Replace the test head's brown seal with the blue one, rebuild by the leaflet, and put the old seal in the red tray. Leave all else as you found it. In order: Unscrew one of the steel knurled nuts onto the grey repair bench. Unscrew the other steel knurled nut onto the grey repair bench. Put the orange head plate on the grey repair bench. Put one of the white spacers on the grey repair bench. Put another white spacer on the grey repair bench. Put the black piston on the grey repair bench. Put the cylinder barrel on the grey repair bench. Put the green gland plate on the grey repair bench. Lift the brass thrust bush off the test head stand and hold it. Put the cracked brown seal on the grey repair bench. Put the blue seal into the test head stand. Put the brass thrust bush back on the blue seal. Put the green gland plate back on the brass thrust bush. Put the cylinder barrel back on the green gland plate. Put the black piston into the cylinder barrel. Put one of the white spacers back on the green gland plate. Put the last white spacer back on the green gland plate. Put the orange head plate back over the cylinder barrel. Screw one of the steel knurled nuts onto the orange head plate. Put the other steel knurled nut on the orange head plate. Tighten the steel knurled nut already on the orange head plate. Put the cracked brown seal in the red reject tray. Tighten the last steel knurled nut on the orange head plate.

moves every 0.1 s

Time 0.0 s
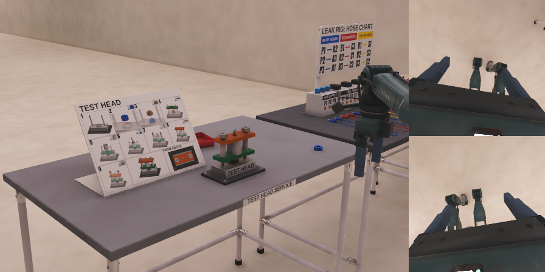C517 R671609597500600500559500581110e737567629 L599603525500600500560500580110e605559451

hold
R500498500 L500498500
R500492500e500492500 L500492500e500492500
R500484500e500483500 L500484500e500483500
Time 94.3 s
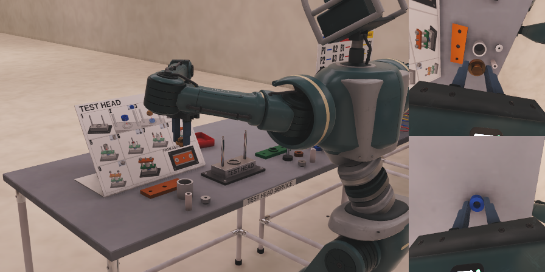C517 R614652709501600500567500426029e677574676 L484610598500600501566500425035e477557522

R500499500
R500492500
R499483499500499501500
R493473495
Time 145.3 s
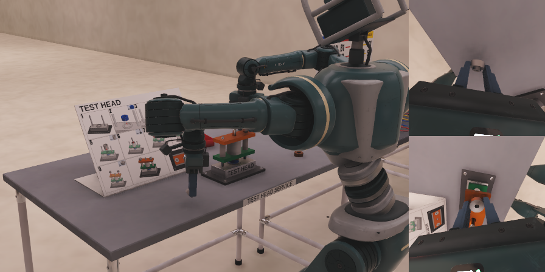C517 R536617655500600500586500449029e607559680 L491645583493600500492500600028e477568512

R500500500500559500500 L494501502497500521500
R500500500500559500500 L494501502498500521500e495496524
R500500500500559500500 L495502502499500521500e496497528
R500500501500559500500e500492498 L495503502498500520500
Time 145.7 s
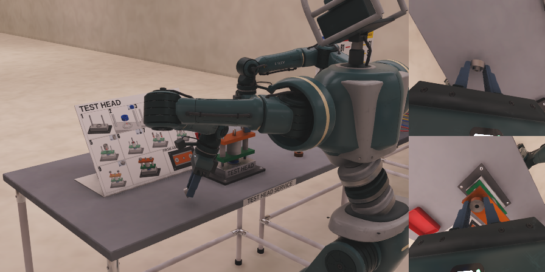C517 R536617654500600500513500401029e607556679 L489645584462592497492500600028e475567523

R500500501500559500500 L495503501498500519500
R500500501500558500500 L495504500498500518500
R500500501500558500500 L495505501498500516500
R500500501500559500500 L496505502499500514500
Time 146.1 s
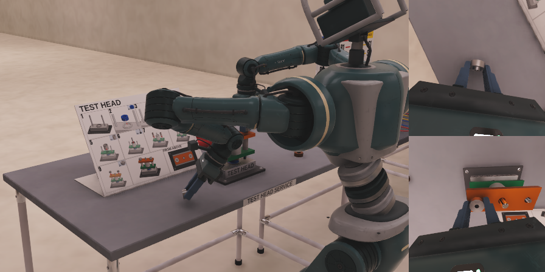C517 R536617654500600500440500420029e607553678 L487647584441581495492500600028e475569536

R500500501500559500500e500489497 L497505501499500513500
R500500501500559500500 L498506501499500510500
R500500501500559500500 L499506500499500506500
R500500501500559500500 L499506500
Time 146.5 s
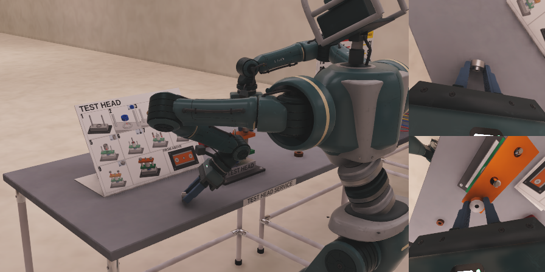C517 R536617654500600500400500509029e607549677 L486650584429571494492500600028e476573545

R500500501500559500500 L500505500e500508498
R500500501500559500500 L500505500e500509496
R500500501500554500500 L500504500e500509495
R500500501500534500500 L500502500
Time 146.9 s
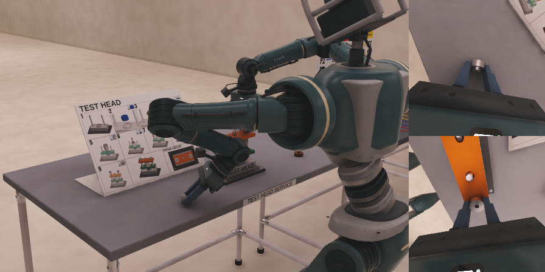C517 R536617654500600500433500575029e606545676 L486651584429570494492500600028e476576544

hold
hold
hold
R500500501500475500510 L500502500500500499522
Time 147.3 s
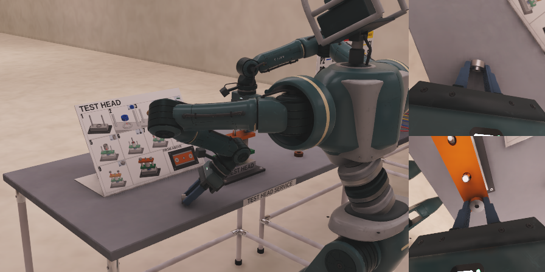C517 R536617654500600500438500578029e606545675 L486651584429570494492500600029e476577543

R500500501500450500508
R500500500500442500500
R500500499500442501500
R500500499500441500500
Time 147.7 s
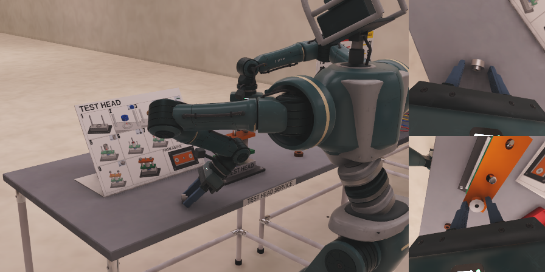C517 R537617655500600500400500502037e607549677 L486652584430571494492500600050e475577543

R500500500500441500500e500506502 L500499500500500499500
R500500500500442500500 L500497500500500494500
R500500500500441500500 L499496500501500488500
R500500500500441500500 L499496499502500483500
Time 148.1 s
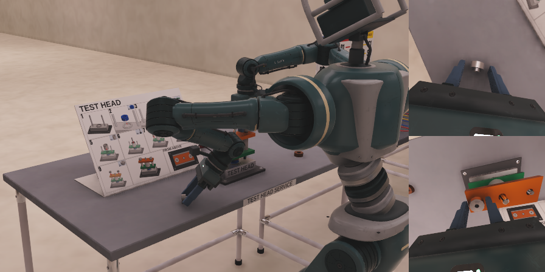C517 R537617655501600500436500423037e607552678 L485651584439579495491500600050e475575538

R500500500500442500500 L500497500502500480500
R500500500500442501500 L500498500502500478500
R500501500500441501500e501504501 L499498500502500476500
R500500500500441500500 L499498500503500474500
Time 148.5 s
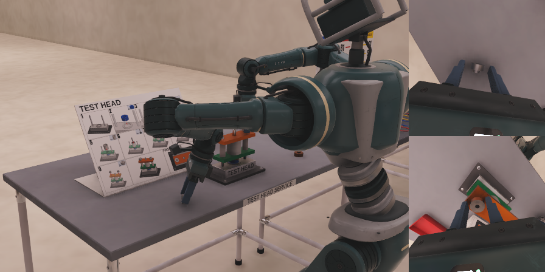C517 R537618655500600500520500402037e607555679 L485650584470595497492501600050e475571522

R500500500500441500500 L500498500503500473500
R500500500500442500500 L499499500503500472500
R500501500500442500500e500504501 L499499500503500472500e503499487
R500500500500441500500 L500500500503500472500
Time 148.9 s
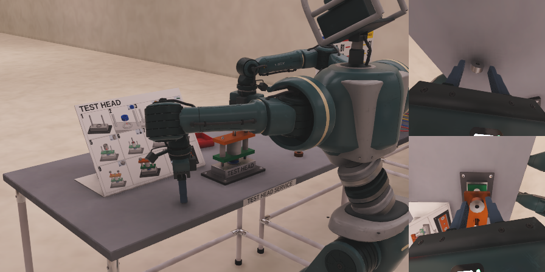C517 R536617655500600500589500454037e607558680 L485649584512599501492500600050e477570513

R500500500500441500500 L500500500503500473500
R500500500500441500500 L501501500502500474500
R500500500500442500500 L501501500502500475500
R500500500500442500500 L500501500503500476500
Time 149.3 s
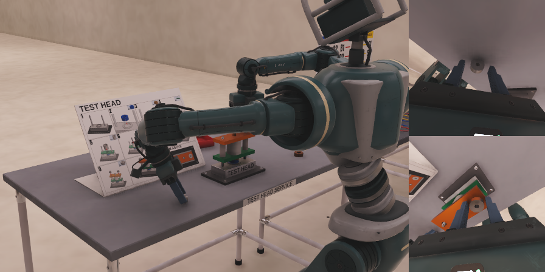C517 R536617655500600500591500540037e607560680 L485649584549587504492500600050e477574514

R500501500500441500500 L500502500503500479500
R500500500500441500500 L500503500502500482500
R500500500500446500500e500500500 L500503500501500485500
R500500500500466500500 L500502500501500491500
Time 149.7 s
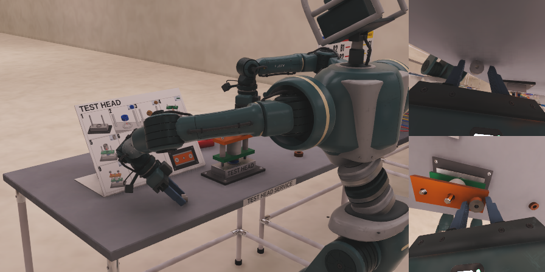C517 R536617655500600500533500595037e607562680 L485650584570571506492500600050e476579519

hold
hold
hold
R500500500500525500463 L502502500
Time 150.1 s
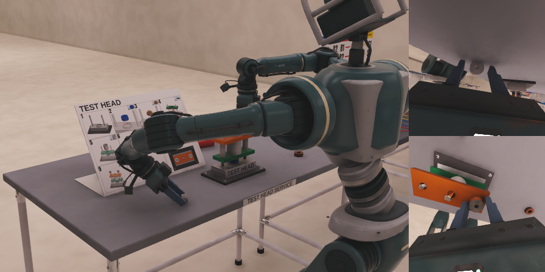C517 R536617655500600500533500594037e607562680 L485650585571571506492499600050e476579520

R500500500500550500500 L504503499499500501500
R500500500500558500500 L503503499
R500500501500558500500 L501502500500500500460
R500500501500559500500 L500501500500500500460
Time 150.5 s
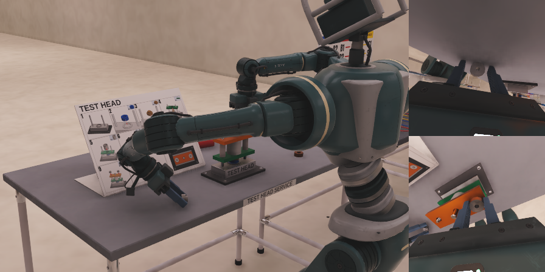C517 R536617654500600500589500545028e607561680 L486651584570571506492500600048e476580520

R500500501500559500500e500493499 L500500500500500500460
R500500501500559500500 L500500500500500500461
R500500501500559500500
R500500501500559500500
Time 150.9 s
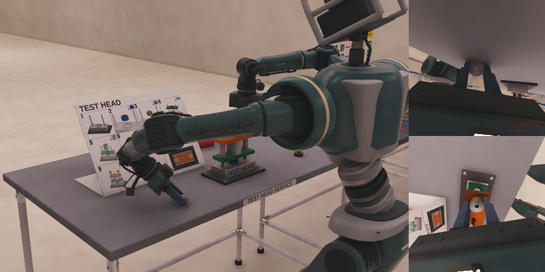C517 R536618654500600500586500448028e607559680 L486651584570571506492500600028e476580520

R500500501500558500500e499493498
R500500501500559500500
R500500501500559500500
R500500501500559500500
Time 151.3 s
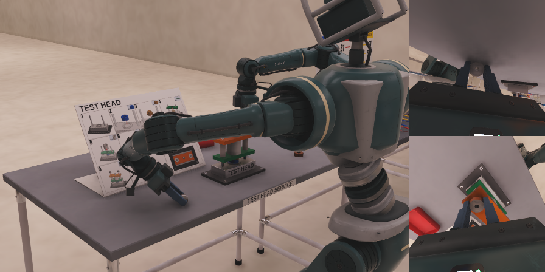C517 R536618654500600501513501401028e607556679 L486651584570571506492500600028e476580520

R500500501500559500500e500492498 L500500501
R500500501500558500500 L500499501
R500500501500558500500 L500497501
R500500500500559500500 L500495500
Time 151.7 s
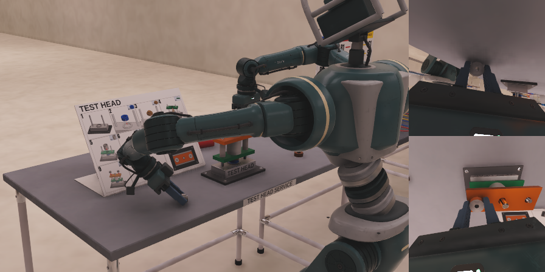C517 R536618654500600501431500427028e607553678 L486651584570571506492500600028e476580520

R500500500500559500500e500489497 L500495500
R500500500500559500500 L500495500500500504500
R500500500500559500500 L500495500499500508500
R500500500500559500500 L500494500499500511500
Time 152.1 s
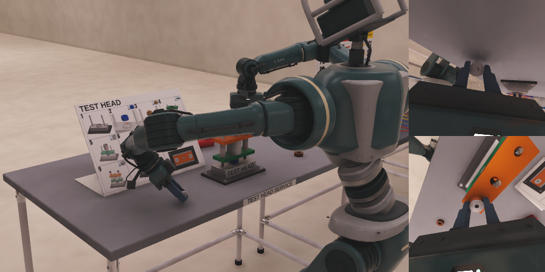C517 R536618655500600500400500509028e606549677 L486648584564577505492500600028e476578517

R500500500500558501500 L500495501499500513500
R500500500500558501500 L501495501498500515500e501489493
R500500500500551500510 L501495500498500516500e502489491
R500500500500509500509 L500496500499500517500e501490492
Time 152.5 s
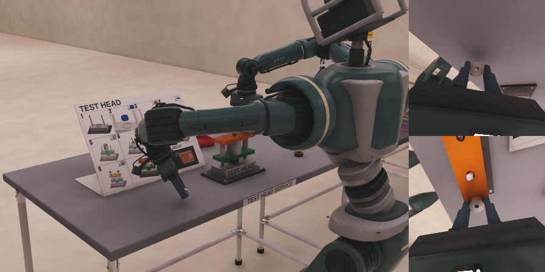C517 R536618654500600500433500574035e606546676 L486646584544590504492500600028e477573513

R500500500500465500500 L500497500498500517500
R500500501500445500500 L500497500498500518500
R500500501500441501500 L500497500498501519500
R500500500500441501500 L501498500498500520500
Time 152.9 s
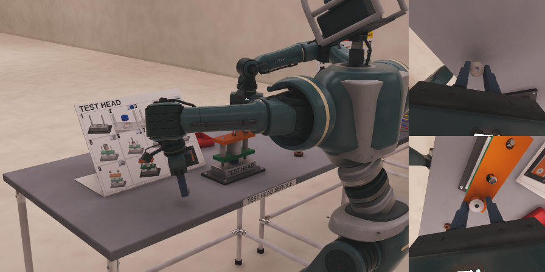C517 R536618655500600500400500502037e607550677 L486645584517599501492500600028e478570511

R500500500500442500500e501505502 L501498500498500520500
R500500500500442500500 L500499500498500520500
R500500500500441500500 L500500500498500521500
R500500500500441500500 L501500501498500521500
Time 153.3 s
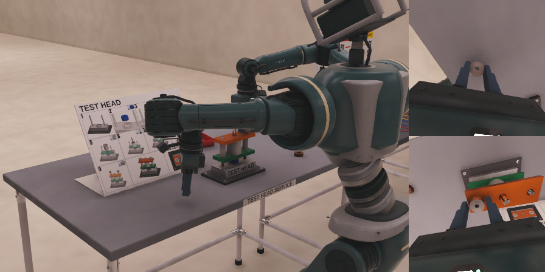C517 R537618655500600500436500423037e607553678 L486645584485599499492500600028e477568514

R500500500500442500500 L500500501498500520500
R500500500500441500500 L500502500498500519500e496497525
R500500500500441500500 L501503500498500519500
R500500500500442501500 L501502500498500518500
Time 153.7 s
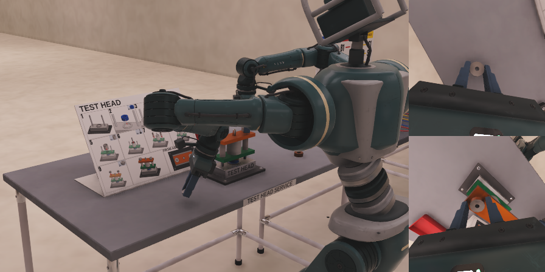C517 R536617655500600500520500402037e607556679 L487646585457590497492500600028e475568525

R500501500500442501500e501503501 L501503499498500517500
R500501500500441500500 L500504500498500516500
R500500500500441500500 L500504500498500514500
R500500500500441500500 L500504500499500513500
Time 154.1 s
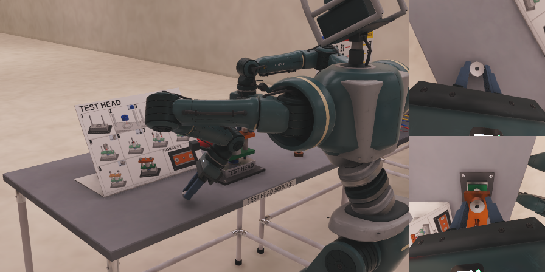C517 R536618655500600500589500454037e607558680 L486647584437577495492500600028e475571537

R500500500500441500500 L501505500499500511500
R500500500500442500500 L501505500499500508500
R500500500500442500500e499502500 L500505500499500504500
R500500500500441500500 L500505500
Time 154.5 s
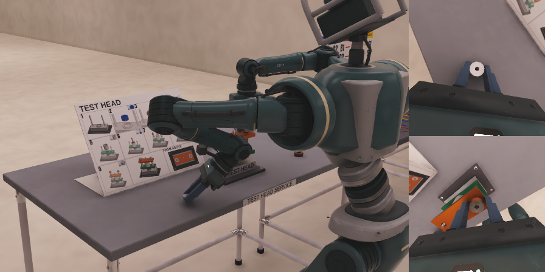C517 R536618655500600500591500541037e607561680 L487650584429571494492500600028e476575544

R500500499500441500500 L500504500
R500500500500442500500 L500504500
R500500500500446500500 L500504500
R500500500500466500500
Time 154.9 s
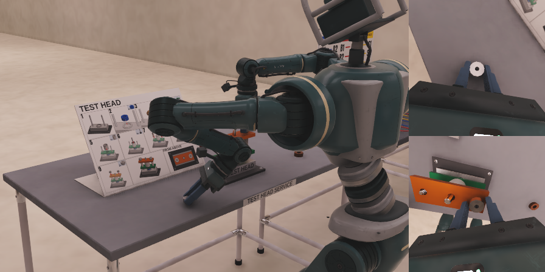C517 R536618655500600500533500595037e607563680 L487651585429571494492500600028e476576545

R500500500
hold
R500500500500500500500
hold
R500500500500504500463
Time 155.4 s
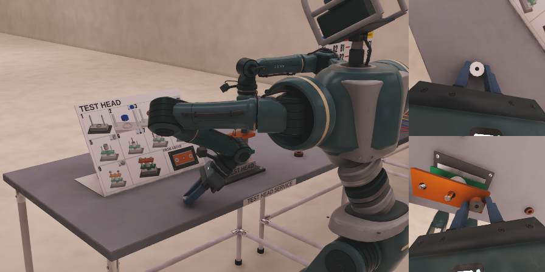C517 R536618655500600500529500596036e607563680 L487651585429571494492500600028e476576545

R500500500500525500500
R500500500500547500500e499495499 L500501500500500500516
R500500501500557500500
R500500501500559500500
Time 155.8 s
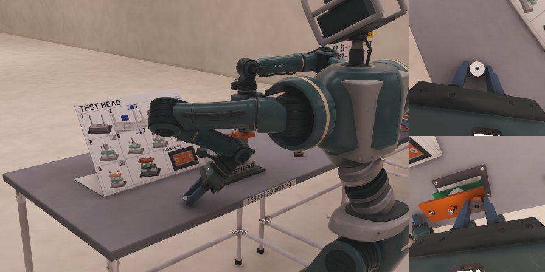C517 R536618654500600500584500555028e607562680 L487652584429571494492500600042e476576545

R500500501500559500500 L500500500
R500500501500559500500e501491499
R500500501500559500500
R500500501500559500500 L500500500500500499500
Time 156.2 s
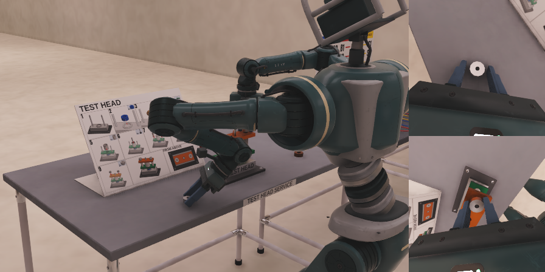C517 R536618654500600500598500479028e607559680 L487652584429571494492500600044e476576545

R500500501500558500500 L500498500500500496500
R500500501500558500500 L500497500501500492500
R500500501500559500500 L501498500501500488500
R500500501500559500500 L501498500501500486500
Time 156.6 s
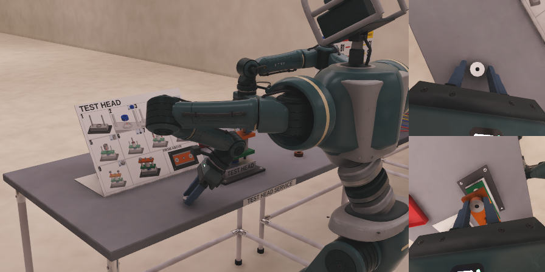C517 R536618654500600500545501411028e607557680 L487651584438578494492500600044e475574539

R500500501500559500500e500491498 L501499501502500484500e499489474
R500500501500559500500 L501499501502500483500
R500500501499559500500 L501500500502500483500
R500500501499559500500 L501501500502500482500
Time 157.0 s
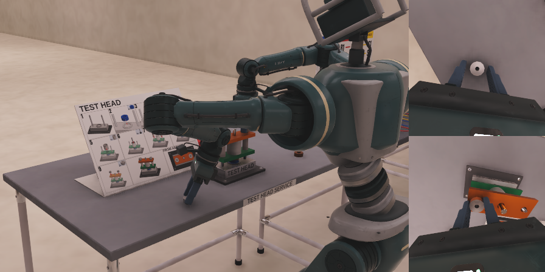C517 R536618654500600500449500414028e607554679 L488651584463593497492500600044e475570527

R500500501500559500500 L500501500502500482500
R500500501500558500500e500490497 L501501501502500483500
R500500501500558500500 L501502501501500484500
R500500501500559500500 L501502500501500485500
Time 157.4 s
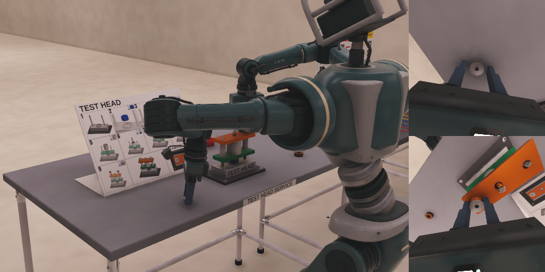C517 R536618654500600500401500486028e607551678 L488651585488599499492500600044e476570518

R500500501500559500500 L501503500501500488500
R500500501500559500500 L501504500501500490500
R500500501500559500500 L500503500501500494500
R500500501500555500500e499488495
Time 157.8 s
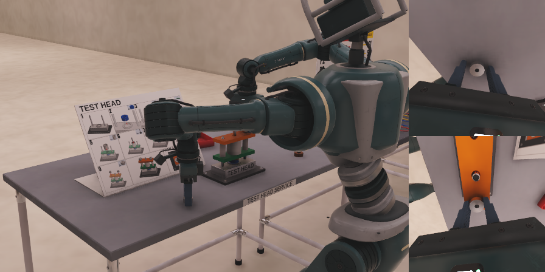C517 R536618654500600500427500568028e606548677 L488652585500600500492500600044e477571515

R500499501500534500500
R500499501500512500500
hold
hold
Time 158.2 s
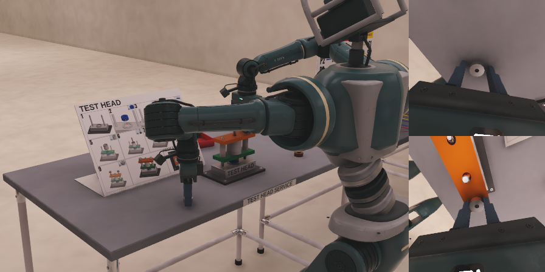C517 R536618654500600500442500581028e606545675 L488652585500600500492500600044e477571515

R500499501500475500510 L500500500500500500460
R500499501500450500509 L500500500500500500460
R500500500500442500500 L500500500500500500460
R500501499500441500500 L500500500500500500466
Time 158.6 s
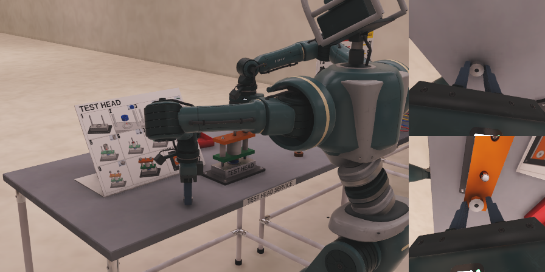C517 R537618655500600500403500524038e607548677 L488652585500600500492500600029e477571515

R500500499500441500500
R500500500500441500500
R500500500500442500500
R500500500500450500463 L500499500
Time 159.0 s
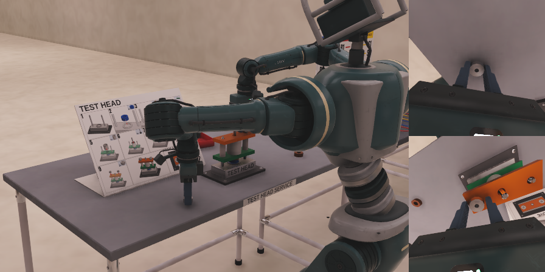C517 R536618655500600500414500449037e607553678 L488652585500600500492500600028e477571515

R500500500500491500500e501498500 L501492500
R500500500500535500500 L501481501500498500500
R500500500500555500500 L500468503500494500500e501486496
R500500500500559500500 L498458506500489500500
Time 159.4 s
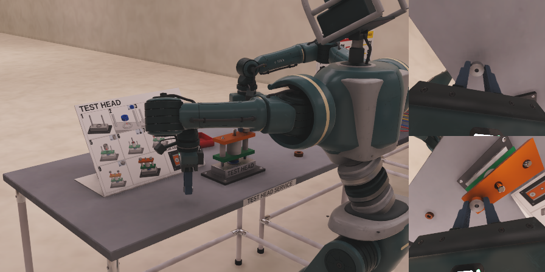C517 R536618655500600500401500486028e607551678 L488641585500600500486500599028e477568514

R500500500500559500500 L496452511500484500500
R500500500500559500500 L494450514499481500500
R500500500500559500500 L493450519499481500500
R500500500500555500500 L493454522500482500500e500479518
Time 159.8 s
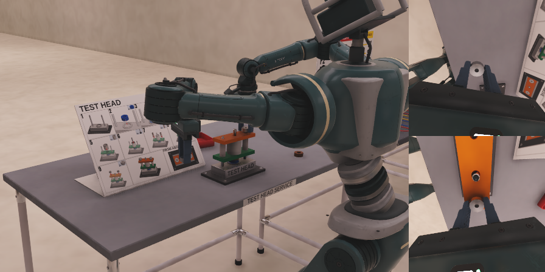C517 R537618655500600500427500568028e606547677 L486620593500600500459500591028e477561517

R500500500500534500500e499493495 L493464519500487500500e501482517
R499500500500512500500 L494474514500492500500
L497487508
hold
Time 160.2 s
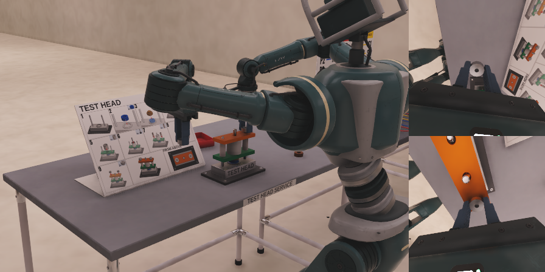C517 R537618654500600500442500581028e606545676 L484610598500600500449500586028e477555523

hold
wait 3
L499501500
hold
hold
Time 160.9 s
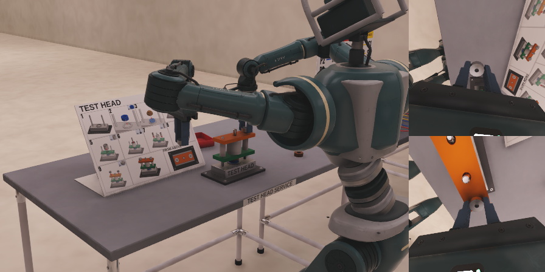C517 R537618654500600500442500581028e606545676 L484611598500600500450500586028e477555523

hold
R499500500500500500515
hold
hold
hold
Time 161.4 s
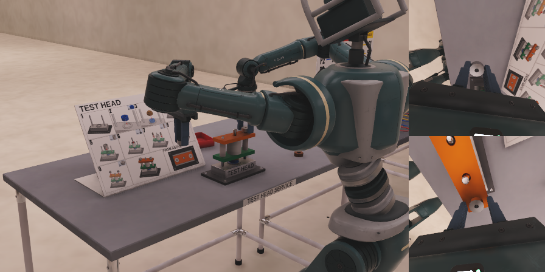C517 R536618654500600500442500581043e606545676 L484611598500600500450500586028e477555523

R501496500 L501499502
R501489500 L504499505
R504484503500495500505 L507499508
R511482509500487500500 L510498512
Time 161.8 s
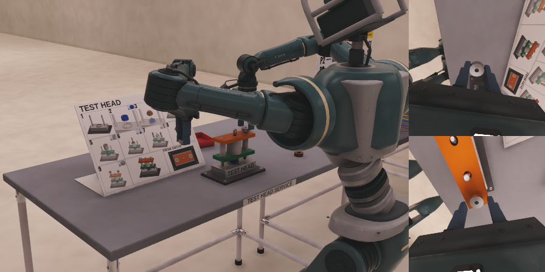C517 R537614655500600500440500580048e608544676 L485611600500600500450500586028e477555525

R522487515500475500500 L513498516
R532495522500463500500 L515498519
R536502525500454500500 L516498520
R535507524500451500500 L517498520
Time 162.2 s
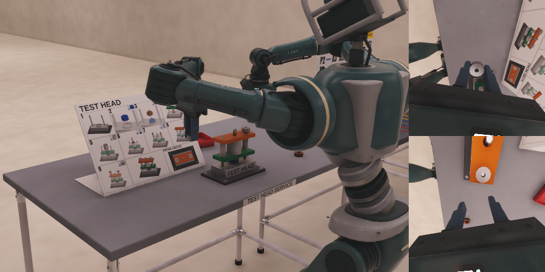C517 R548610662499600500412499547048e622546681 L491610606500600500450500586028e477553534

R532509522501450499500 L517498520
R529509520501450499500 L516498521e504491523
R528510519500450500500 L516499521e504493522
R527512519500449500500 L517499520e504497523
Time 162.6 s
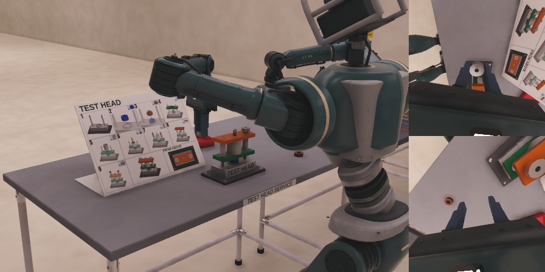C517 R563615672500600500407500464048e637552685 L499609616500600500450500586028e478550544

R526513518500449500500 L517499520e505497523
R526513517500450499500 L517500521e506497523
R526514518500450500500 L517501521e507498524
R526517518500449500500 L516502520e507499523
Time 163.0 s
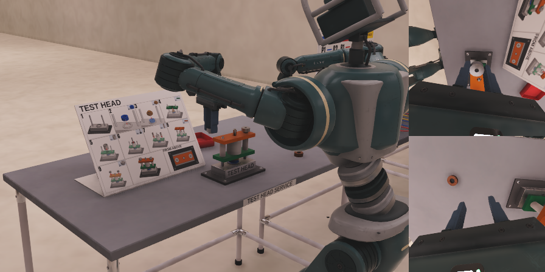C517 R575621680500600500458500409048e649558685 L507609625499600499450500586028e481549555

R527520518501450500500 L516503520e507500521
R527522518501450500500 L516504519e508500521
R526528517500451500500 L514505517
R523534516500453500500 L511508514
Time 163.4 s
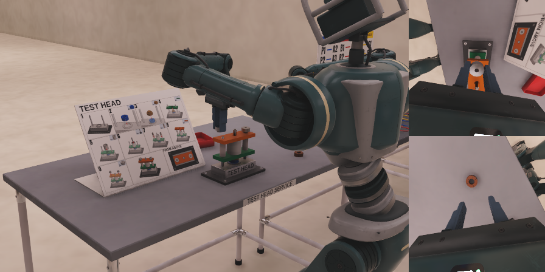C517 R586631688500600500532500405048e661564683 L514611633499600499450500586028e485549565

R517534512500462499500e509511498 L508509510
R509529506500476499500e501506500 L504508505
R503519502500488500500 L501505502
hold
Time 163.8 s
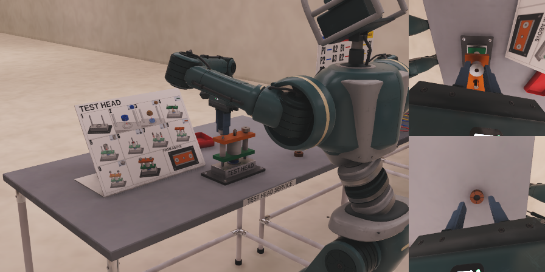C517 R591644691500600500567500426048e663568683 L516614636500600500450500586028e486551568

R500501500
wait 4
L500499500
hold
hold
hold
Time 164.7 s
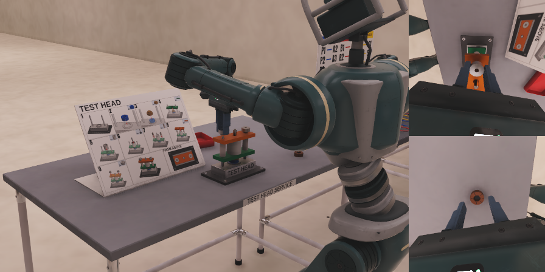C517 R591644691500600500567500426048e663568683 L516614636500600500450500586028e486551568

R500502500 L501501500500491500500
R500504500 L501502500500482500500
R500507500 L500503500500479500500
R500508499 L500504500501480500500
